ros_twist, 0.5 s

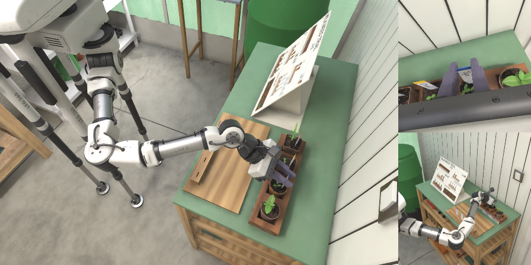R 925 -211 131, 82 -11 -56, -14 -99 -2, 22. Base. Camera 798 -558 802, -21 53 -82, 95 31 -5

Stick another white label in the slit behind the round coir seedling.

twist: {linear: {x: -0.001, y: -0.001, z: -0.024}, angular: {x: 0.01, y: -0.01, z: 0.00}}
gripper: {position: 0.019}
cmd_vel: {linear: {x: 0.000, y: 0.000}, angular: {z: 0.000}}
